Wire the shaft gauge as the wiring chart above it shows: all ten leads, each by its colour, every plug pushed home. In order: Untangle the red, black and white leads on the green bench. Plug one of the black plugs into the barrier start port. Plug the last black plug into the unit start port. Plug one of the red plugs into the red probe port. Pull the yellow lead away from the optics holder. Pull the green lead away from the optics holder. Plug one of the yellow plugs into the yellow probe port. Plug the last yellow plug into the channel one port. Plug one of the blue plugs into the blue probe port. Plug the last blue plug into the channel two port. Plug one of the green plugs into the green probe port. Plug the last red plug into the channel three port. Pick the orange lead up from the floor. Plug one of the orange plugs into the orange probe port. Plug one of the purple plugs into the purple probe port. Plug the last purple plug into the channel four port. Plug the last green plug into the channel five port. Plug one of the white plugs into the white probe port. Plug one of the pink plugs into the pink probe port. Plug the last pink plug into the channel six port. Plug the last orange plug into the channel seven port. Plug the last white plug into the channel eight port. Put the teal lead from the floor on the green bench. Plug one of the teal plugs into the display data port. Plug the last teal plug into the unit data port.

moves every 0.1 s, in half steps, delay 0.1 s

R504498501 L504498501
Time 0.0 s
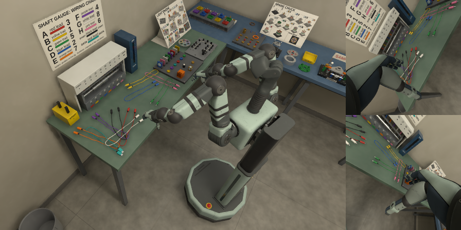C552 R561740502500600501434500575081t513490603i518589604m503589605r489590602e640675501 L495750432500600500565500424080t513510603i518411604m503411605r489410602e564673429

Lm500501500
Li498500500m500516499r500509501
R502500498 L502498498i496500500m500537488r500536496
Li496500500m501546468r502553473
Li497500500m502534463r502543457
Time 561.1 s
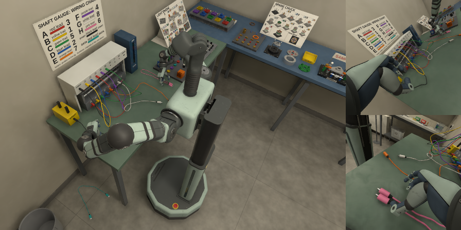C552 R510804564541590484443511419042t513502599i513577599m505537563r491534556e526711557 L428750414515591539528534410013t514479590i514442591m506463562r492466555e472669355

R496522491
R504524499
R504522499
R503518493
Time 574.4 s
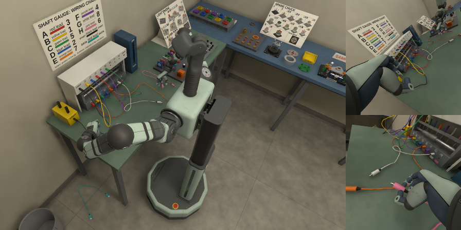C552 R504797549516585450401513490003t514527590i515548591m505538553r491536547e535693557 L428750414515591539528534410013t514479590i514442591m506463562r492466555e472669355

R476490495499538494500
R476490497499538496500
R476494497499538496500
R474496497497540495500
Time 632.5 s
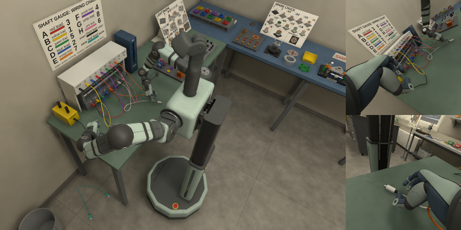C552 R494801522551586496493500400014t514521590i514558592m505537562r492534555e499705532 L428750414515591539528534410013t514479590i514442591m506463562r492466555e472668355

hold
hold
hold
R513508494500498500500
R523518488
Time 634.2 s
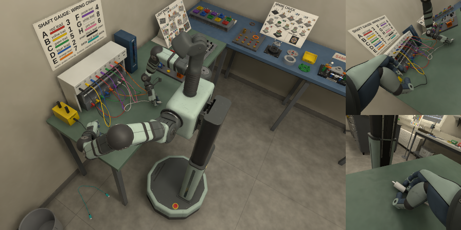C552 R500811520551586497494500400014t515521590i514558591m505537562r492534555e497711530 L428750414515591539528534410013t514479590i514442591m506463562r492466555e472668355

R504500501t500503501i500497501
R504498501t500504500i500495500
R504498501
Rt500503500i501495500
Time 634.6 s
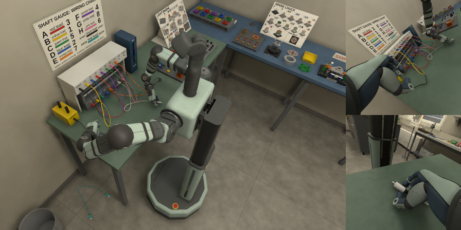C552 R500811520551586497494500400011t515523591i514555592m505537562r492534555e497711530 L428750414515591539528534410013t514479590i514442591m506463562r492466555e472669355

Rt500502500i501495500
Rt500502500i501495500
Rt500502500i500495500
R502496500t500501499i500497499
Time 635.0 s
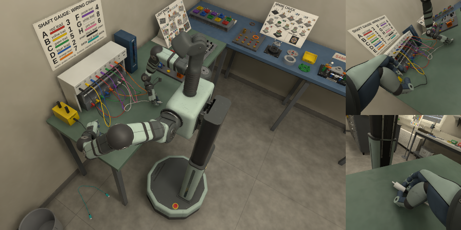C552 R500811520551586497494500400005t515526591i515550592m505537562r492534555e497711530 L428750414515591539528534410013t514479590i514442591m506463562r492466555e472668355

R502486500t501506497i501493496m500500498r500501498
R502476500t501511495i502490494m500500497r500500497
R502464500t501511495i502490494
R504458501m500500497r500500498
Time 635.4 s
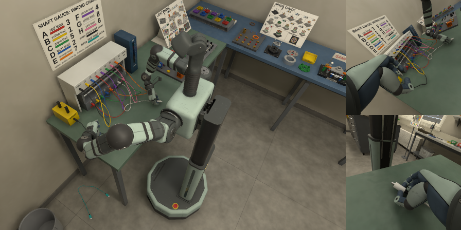C552 R500808520551586497494500400003t515526590i515548591m505537560r492534554e497709530 L428750414515591539528534410013t514479590i514442591m506463562r492466555e472668355

R502470500r500500498
R502488500m500500497r500500498
Rr500500498
hold
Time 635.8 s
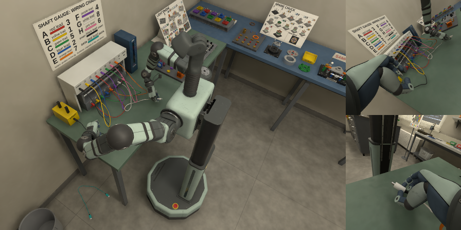C552 R500802520551586497494500400003t514527590i515548591m506537557r492534551e497703529 L428750414515591539528534410013t514479590i514442591m506463562r492466555e472668355

Rt501512495i502489494m500500498r500501498
R506496503502506500500t502514493i503487492m500500498
R508492510504516501500t502515493i502486492m500500498r500501498
R509488516506528501500t503515492m500501498
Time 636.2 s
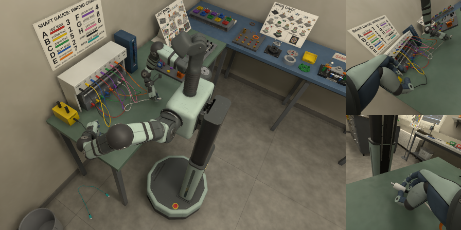C552 R500802520551586497493500400002t514527590i517547591m506537555r492535549e497703529 L428750414515591539528534410013t514479590i514442591m506463562r492466555e472668355

R513486519506534499500r500501499
R515486519508538500500
R512486521508538500500
R512484521509538498500
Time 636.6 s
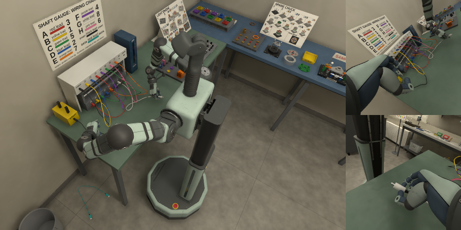C552 R502800523550586489470505405003t514527590i516547591m506538553r492536547e502698534 L428750414515591539528534410013t514479590i514442591m506463562r492466555e472668355

R512484521509538498500
R512484521507540497500
R514484521507540497500
R514484521507538495500
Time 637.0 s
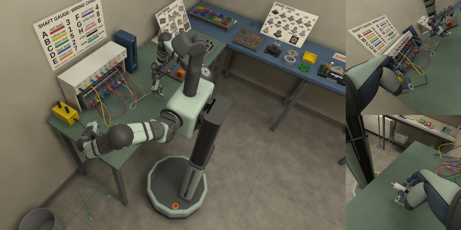C552 R504796528546586479442511419003t514527590i516547591m506538553r492536547e510692541 L428750414515591539528534410013t514479590i514442591m506463562r492466555e472668355

R512484521507538495500
R511482518507538495500
R509480518507538495500
R503478515505540495500e522474502
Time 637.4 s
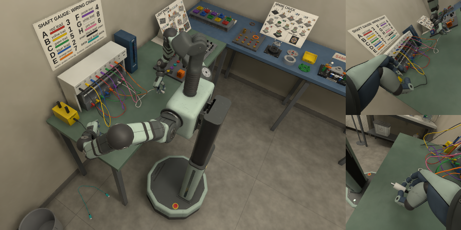C552 R506793531542586471423517439003t514527590i516547591m506538553r492536547e516686543 L428750414515591539528534410013t514479590i514442591m506463562r492466555e472669355

R499476514505540493500e521472498
R495472513505538493500
R493470513505538493500
R491470513503538494500
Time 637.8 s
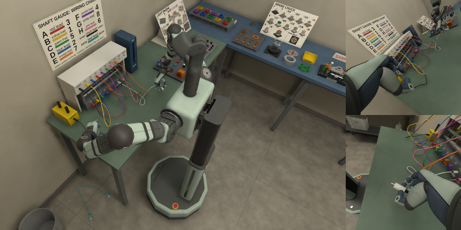C552 R505788534537585463410523463003t514528590i516547591m506538553r492536547e521679542 L428750414515591539528534410013t514479590i514442591m506463562r492466555e472669355

R493472513503538493500
R493472513503540493500
R494470511502540492500
R494470511502538492500
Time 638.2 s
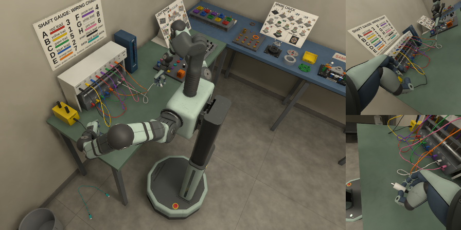C552 R503783536531585457405528487003t514528590i516547591m506538553r492536547e525674541 L428750414515591539528534410013t514479590i514442591m506463562r492466555e472669355

R493470513502538492500
R493470513502538492500
R493472513499538494500
R494472511500538492500
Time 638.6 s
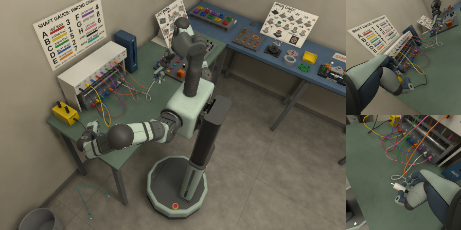C552 R501776539521583449408534517003t514528590i516547591m506538553r492536547e530666537 L428750414515591539528534410013t514479590i514442591m506463562r492466555e472669355

R494472511499536494500
R497482506499524496500
hold
R502500500
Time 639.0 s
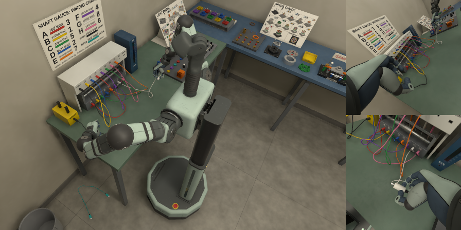C552 R499771540513582445415538536003t514528590i516547591m506538553r492536547e531663534 L428750414515591539528534410013t514479590i514442591m506463562r492466555e472669355

hold
hold
R499488504500516498500
R496476509499532494500
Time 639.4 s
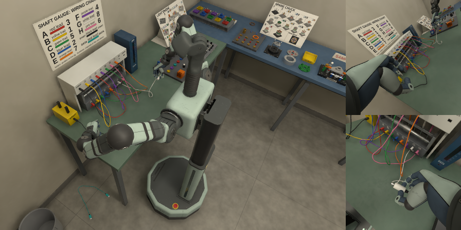C552 R499771540513582444415538536003t514528590i516547591m506538553r492536547e532662533 L428750414515591539528534410013t514479590i514442591m506463562r492466555e472669355

R496468511498538491500t504515493i503486490
R494470511497538493500
R492472511495540493500
R487476512495540493500
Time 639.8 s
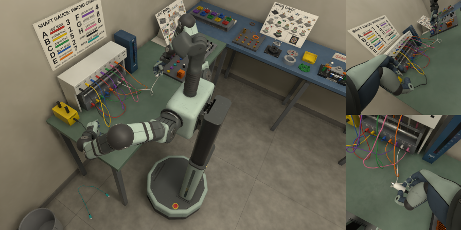C552 R497765543501581441430543557003t515527590i515547591m506538553r492536547e534657528 L428750414515591539528534410013t514479590i514442591m506463562r492466555e472669355

R477480512495538495500
R467486510495538495500
R460488508495538495500
R455492510495540495500
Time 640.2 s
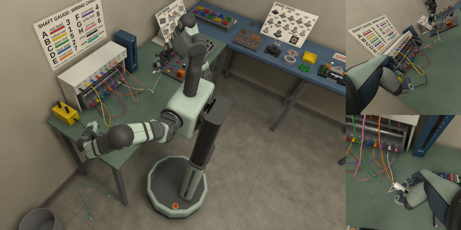C552 R491762545488579439450548572003t515527590i516547591m506538553r492536547e532655523 L428750414515591539528534410013t514479590i514442591m506463562r492466555e472669355

R455492510495540495500
R456492508493540497500
R456492508493538497500
R455494510492538498500
